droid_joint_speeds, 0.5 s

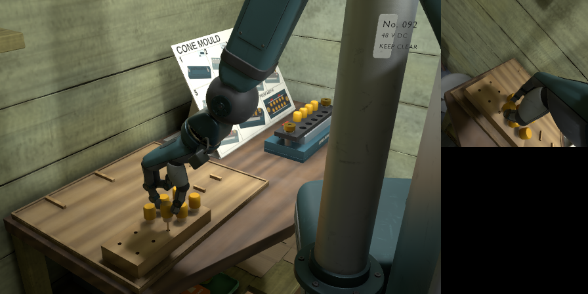R joints -69 20 137 -14 1, 204 412 93, -1 0 -100, 37 93 0, 8, tips 15 31 124, 15 62 125, 7 44 68. Torso joints 624. Base. Camera -421 262 515, 89 8 -44, 10 -100 1

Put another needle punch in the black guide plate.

[0.25, -0.27, 0.02, 0.25, -0.01, 1.00, 0.000, 0.000, 0.000, 0.000, 0.000, 0.000, 0.000, 0.000, -0.006, 0.000, 0.000, 0.000, 0.000]
